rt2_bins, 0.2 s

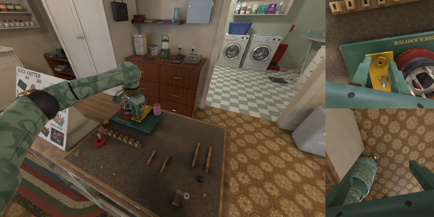R 402 -363 232, -1 0 -100, 0 -100 0, 110. L 566 343 82, 0 0 -100, 37 93 0, 35. Base. Camera 198 36 469, 73 33 -60, 41 -91 0

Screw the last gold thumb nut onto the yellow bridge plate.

0 128 128 128 128 128 128 0 126 131 141 128 128 153 175 128 128 128
